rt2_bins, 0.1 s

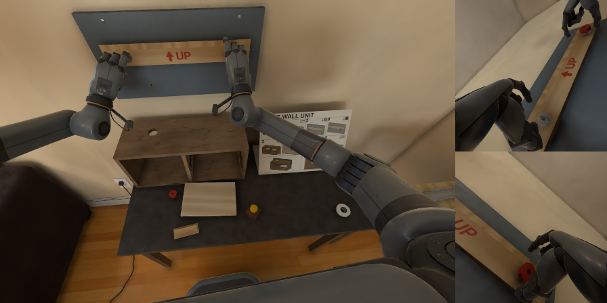R 752 -115 529, 100 -5 -1, 1 7 100, 49, tips 18 0 123, 27 88 125, 6 44 74, -13 41 65. L 753 229 520, 100 -6 0, 3 50 -87, 25, tips 17 -18 107, 27 -75 109, 6 -44 74, -13 -40 67. Base. Head -9 52. Camera 125 -11 810, 61 -9 -78, -15 -99 0

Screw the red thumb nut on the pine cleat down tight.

0 128 128 129 128 128 128 131 128 128 128 128 128 128 128 128 128 128 128 128 128 128 128 128 128 128 188 128 128 128 128 128 128 128 128 128 128 128 128 128 128 128 128 128
